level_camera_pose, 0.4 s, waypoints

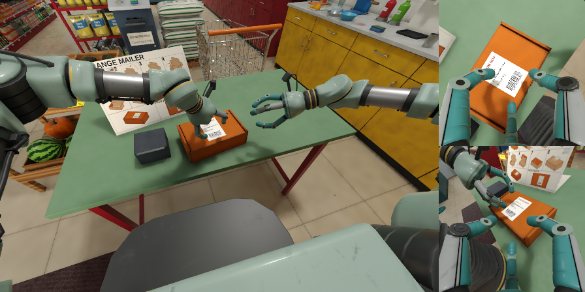R 131 366 448, -89 43 12, 40 65 64, 59, tips 0 -38 147, 32 19 146, -33 19 146. L -27 407 447, 30 85 44, 95 -27 -14, 76, tips 0 41 147, 36 -21 147, -48 -28 147. Base. Camera 548, 0 77 64, 100 0 0
R533592362411543512540565564059t500500500i500500500m500500500 L493602362530585544595473486076t500500500i500500500m500500500 B500500500

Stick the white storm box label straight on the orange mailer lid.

L475591351530585544595473486067m511507499
